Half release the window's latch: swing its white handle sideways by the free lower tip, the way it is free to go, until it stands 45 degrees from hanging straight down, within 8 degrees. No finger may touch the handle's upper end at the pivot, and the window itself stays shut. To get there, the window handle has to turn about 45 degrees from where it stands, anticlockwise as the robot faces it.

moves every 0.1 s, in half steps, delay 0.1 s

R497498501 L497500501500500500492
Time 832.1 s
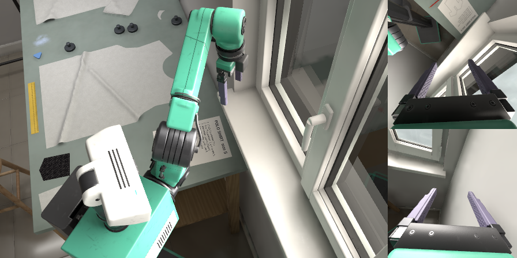C557 R477737248586550509520481404080e393770232 L504714415500600501548500588080e470684357

L489500503501496504500
L476498503505492512483e523508488
L463498503508488521500e540516479
R499500502 L455498503510484528491e545520477
L451498501511482531500
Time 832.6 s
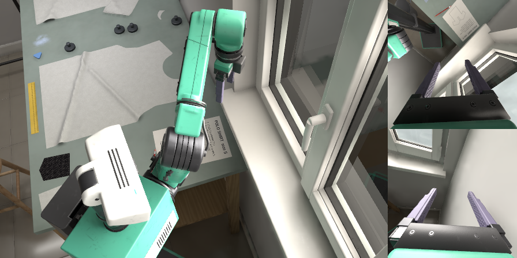C557 R477737248586550509520481404080e393770232 L498714415488599504542501591054e475686355

L450496499511480533492
L448496498511480533500
L446494498511480533500
L449492496511480531500
L451492495511480533500
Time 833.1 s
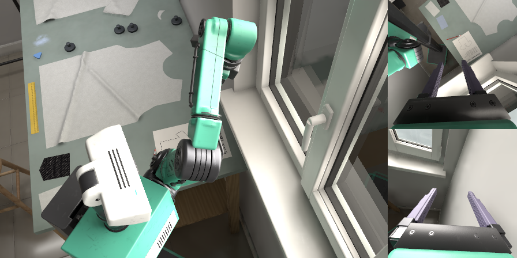C557 R477737248586550509520481404080e393770232 L484712414456589509522500598046e483691349

L452492493509480532500
L452490493509478532500
L452490493509478532500e545534491
L451490491507478532500e557546491
L454488487507480532500e556548495
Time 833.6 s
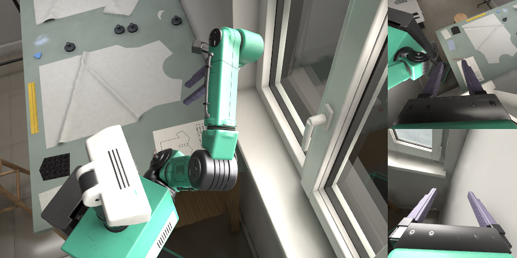C557 R477737248586550509520481404080e393770232 L471710411431572505502496600046e493699346

L455486484507478532500e543540497
L454484481507476530500
L454484479507476530500
L457486478506476529500
L462486475506474529500
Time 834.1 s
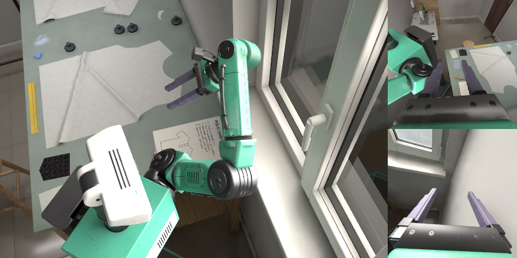C557 R477737248586550509520481404080e393770232 L460707406415552493485488598046e501706346

L469484471504472526500
L476486469503470524500
L482490465504468520500e535534523
L487490460505466516500e544548535
L494492458505464512500e547556544
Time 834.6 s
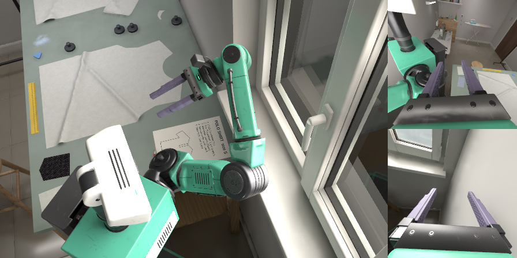C557 R477737248586550509520482404080e393770232 L454703397411534470462478590046e508713349

L501494456503462509500e543554551
L508496456503462509500e535552555
L511496457504462508500e529552560
L513496458505462506500e524550564
L517498459506462506500e517546564
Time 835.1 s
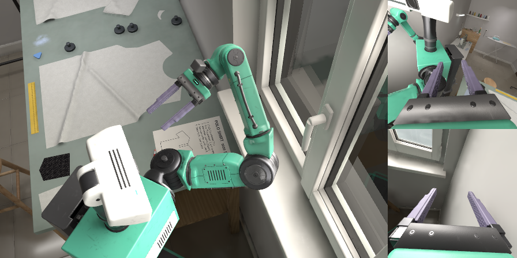C557 R477737248586550509521482404080e393770232 L456702383426528440433470568046e519730367

L521500460507462504500e511546571
L523500461506462502500e504540573
L526502464506462500500e497536577
L529502469508462501500e490532579
Re498498499 L530502472508462501500e484530579
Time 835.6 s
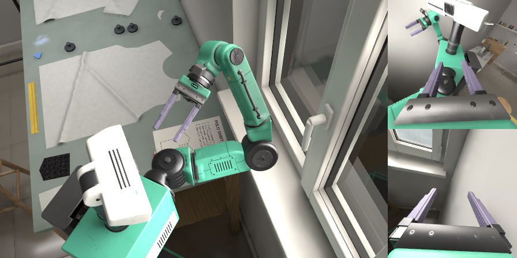C557 R477737248586550509521481404080e393770232 L462702374447532421416465542046e520738382

L534502471508462501500e479526579
L539502475508462501500e471520573
L543504478509462499500e467518571
L545504478511462499500e461510570
L546504481511464499500e459508565
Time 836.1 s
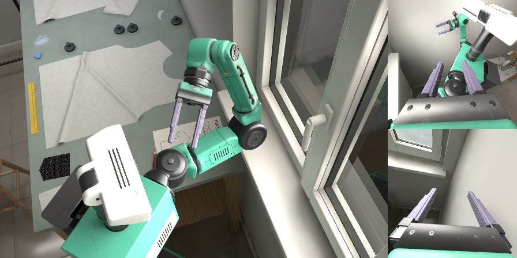C557 R477737248586550509521481404080e393770232 L473703367478539411407463507046e514745403

L547504485511464497500e453502563
L546504487513462498500e452494558
L545504491513464498500
L545504495513464498500
L545504495513464498500
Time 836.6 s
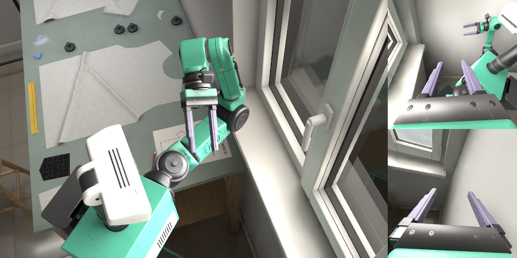C557 R477737248586550509520481404080e393770232 L488705363511551415412466468046e501743420

L545506497513464498500
L546506500514464496500
L546506500512462495500
L546506502511462497500
L547506502511464497500
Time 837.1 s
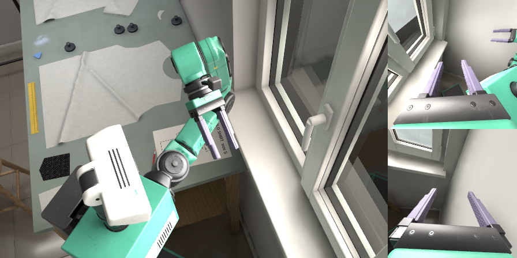C557 R477737248586550509520481404080e393770232 L500707362537560429426473439046e493739426

L549508503511464497500
L549508503511464497500
L549506503512464495500
L549506503514464496500
L549506503514464496500
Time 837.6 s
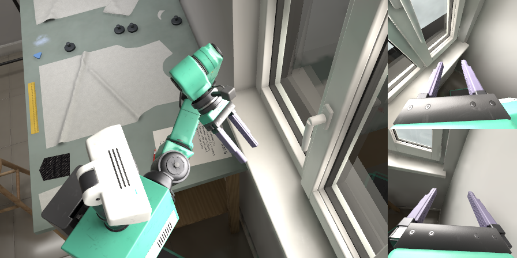C557 R477737248586550509520481404080e393770232 L514709363559566453450484415046e480731431

L547504502514464496500
L547504502512468495500
L544502501512470495500
L537502501510476495500
L527502500508482496500
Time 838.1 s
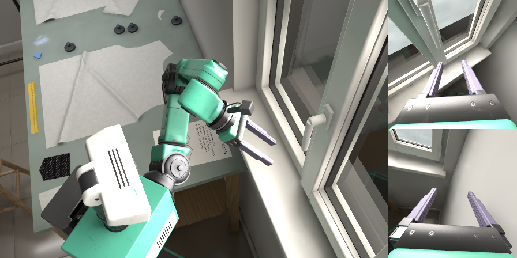C557 R477737248586550509520481404080e393770232 L528711363571568484480498402046e467713427

L515500500505490497500
hold
L499498502
hold
hold
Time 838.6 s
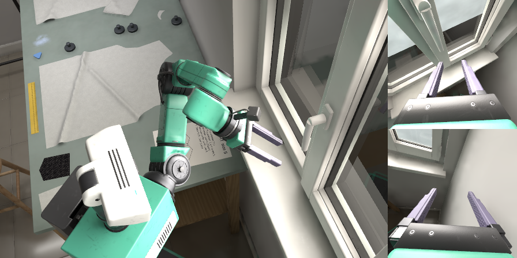C557 R477737248586550509520481404080e393770232 L530711363572568489485500401046e466710426

hold
L497498501
L497498503
hold
L497498503500498500500
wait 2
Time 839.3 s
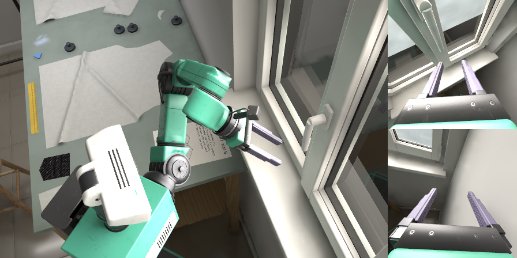C557 R477737248586550509520481404080e393770232 L530711364573568489485500401046e466710426

L510502507500494500500
L522508515500486500500
L536510520500480500500
L544512520500482500500
L547512517500486500500
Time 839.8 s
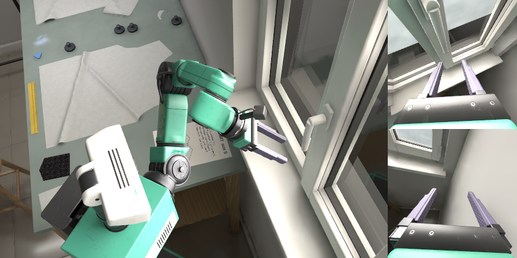C557 R477737248586550509520481404080e393770232 L535712366573568496494500400046e466708425

L546512514500490500500
L542512513498494499500
L534508511
L525506508
L517502505
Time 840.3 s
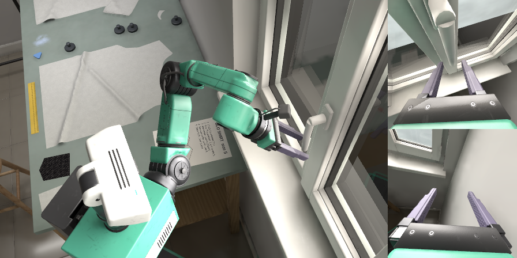C557 R477737248586550509520481404080e393770232 L548716370573569501502500400046e470707423

L508500502
hold
hold
L496498501501500498460
L497498501500500500460
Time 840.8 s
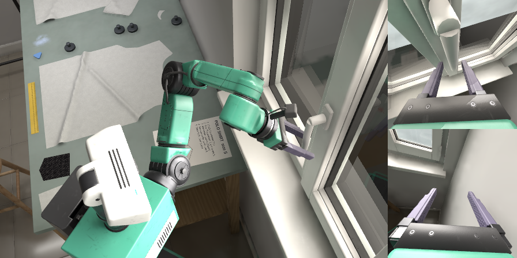C557 R477737248586550509520481404080e393770232 L550716370573568501502500400046e470707423

L497500501500500500460
L497500501500500500465
hold
hold
hold
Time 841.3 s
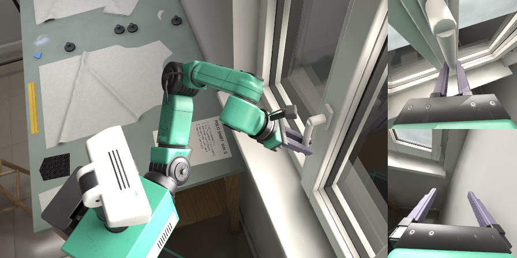C557 R477737247586550509520482404080e393770232 L550716369573568502502500400016e470707423

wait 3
L498498499494500498500
L501498492487500496500
L504496480475500492500
L508494467465500491500
L513490454459502489500
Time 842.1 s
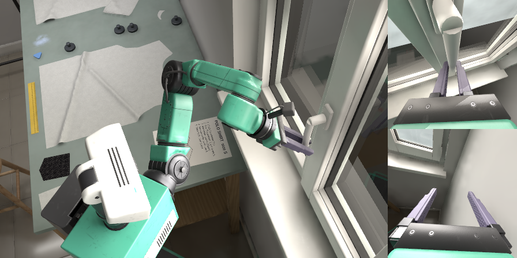C557 R477736249586550509521481404080e393770232 L550716369575566497503491400019e470708423

L517488440456504488500
L520482431456504486500
L520476431456504486500
L519472435456502486500
L517468440456502486500
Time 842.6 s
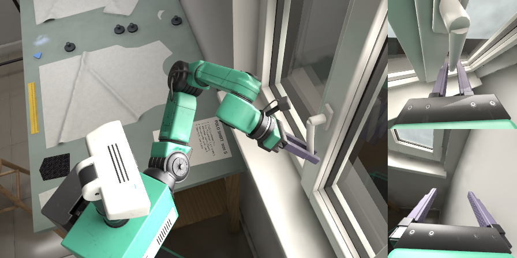C557 R477736250586550508520481404080e393770232 L552714360581554477501459409019e474715427

L514464448456504486500
L511462451457504484500
L509460457461502485500
L508460461464502487500
L508462467470504488500
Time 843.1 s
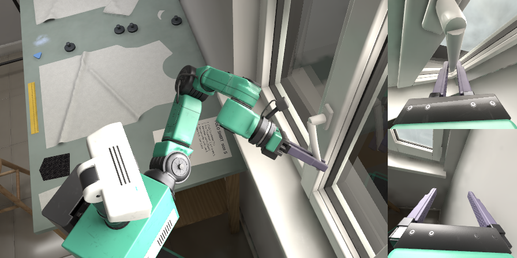C557 R477736249586550509520481404080e393770232 L555708351585536462496431427018e478723429

L506468475478504491500
L504474480485502493500
hold
L502480486492502493500
hold
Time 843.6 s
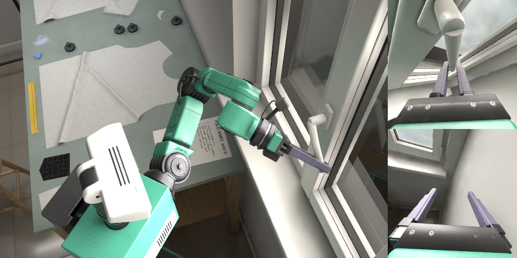C557 R477736249586550509520481404080e393770232 L556707350586531459495426433018e479724429

hold
L497490495505502497500
L495498503516502501532
L495500503514502502500
hold
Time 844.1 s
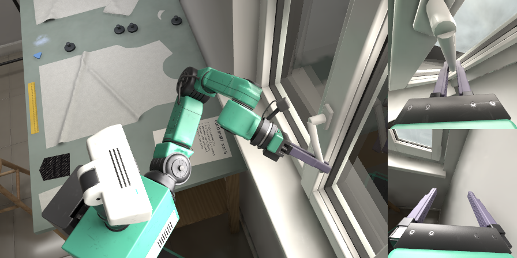C557 R477737248586550509520482404080e393770232 L556707350585535461495432427019e478723429

hold
L494498506
L482496505
L464492501
R496498499 L440490498
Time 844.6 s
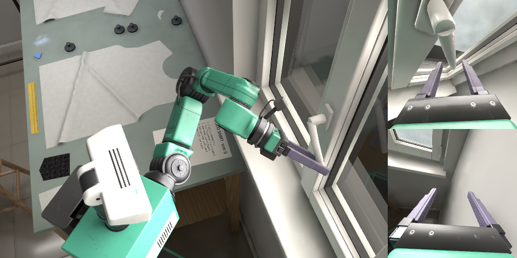C557 R477737248586550509521481404080e393770232 L552706350585535461494432427050e477723430

L423486499
L420486500
L426488502
L441490500
L460494502
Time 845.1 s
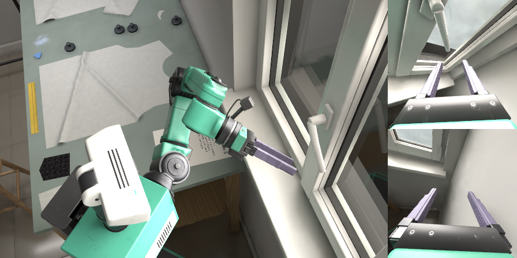C557 R477737248586550509520481404080e393770232 L533703350585535461494432427050e471723431

L479498500
L494498500
hold
hold
hold
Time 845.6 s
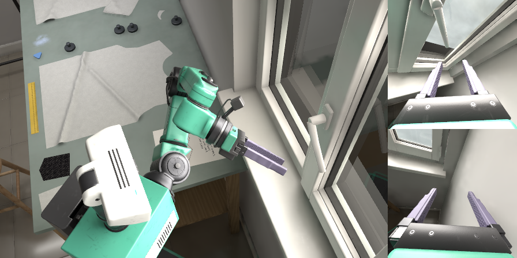C557 R477737248586550509520481404080e393770232 L531703350585535461494432427050e470723431

hold
hold
hold
hold
hold
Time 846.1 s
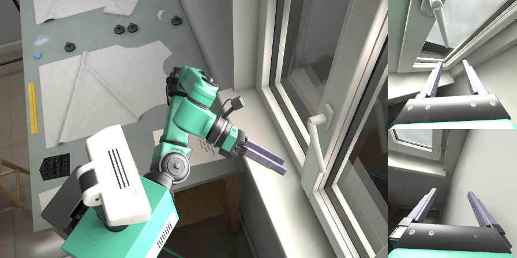C557 R477737248586550509520481404080e393770232 L531703350585536461494432427050e470723431

hold
hold
hold
hold
hold
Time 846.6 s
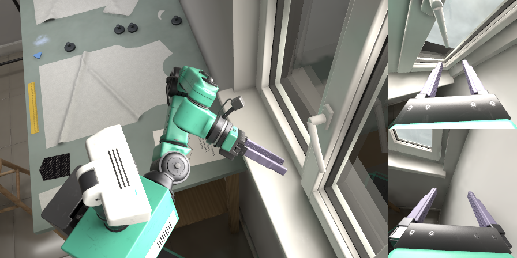C557 R477737248586550509520481404080e393770232 L531703350585536461494432427050e470723431

done
